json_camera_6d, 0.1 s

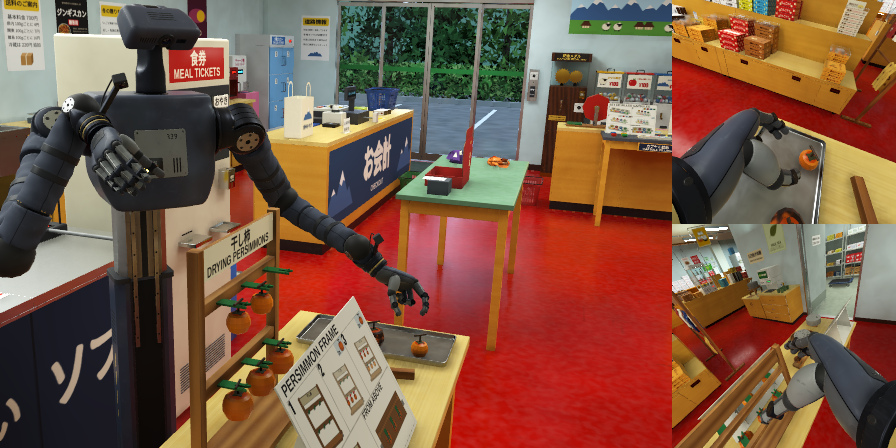R -340 -88 1271, 76 64 12, 1 17 -98, 96, tips 15 -12 123, 21 106 124, 4 106 125, -13 107 122, -28 104 102. L 195 225 1799, 18 87 -46, -94 2 -33, 56, tips 15 -11 124, 24 -83 126, 7 -82 125, -10 -40 65, -21 -39 59. Base. Camera 771, 3 -97 -25
{"right": {"position": [-0.340, -0.088, 1.271], "rotation": [0.647, -0.752, -0.129, 0.006, 0.174, -0.985], "gripper": 0.096, "thumb": [0.015, -0.012, 0.123], "index": [0.021, 0.106, 0.124], "middle": [0.004, 0.106, 0.125], "ring": [-0.013, 0.107, 0.122], "little": [-0.028, 0.104, 0.102]}, "left": {"position": [0.195, 0.225, 1.799], "rotation": [0.284, -0.490, -0.824, -0.942, 0.015, -0.334], "gripper": 0.056, "thumb": [0.015, -0.011, 0.124], "index": [0.024, -0.083, 0.126], "middle": [0.007, -0.082, 0.125], "ring": [-0.010, -0.040, 0.065], "little": [-0.021, -0.039, 0.059]}, "base": [0.000, 0.000, 0.000]}

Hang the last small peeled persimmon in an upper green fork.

{"right": {"position": [-0.340, -0.088, 1.271], "rotation": [0.647, -0.752, -0.129, 0.005, 0.174, -0.985], "gripper": 0.096, "thumb": [0.015, -0.012, 0.123], "index": [0.021, 0.106, 0.124], "middle": [0.004, 0.106, 0.125], "ring": [-0.013, 0.107, 0.122], "little": [-0.028, 0.104, 0.102]}, "left": {"position": [0.200, 0.242, 1.785], "rotation": [0.284, -0.490, -0.824, -0.943, 0.015, -0.334], "gripper": 0.056, "thumb": [0.015, -0.011, 0.124], "index": [0.024, -0.083, 0.126], "middle": [0.007, -0.083, 0.125], "ring": [-0.010, -0.040, 0.066], "little": [-0.021, -0.039, 0.059]}, "base": [0.000, 0.000, 0.000]}
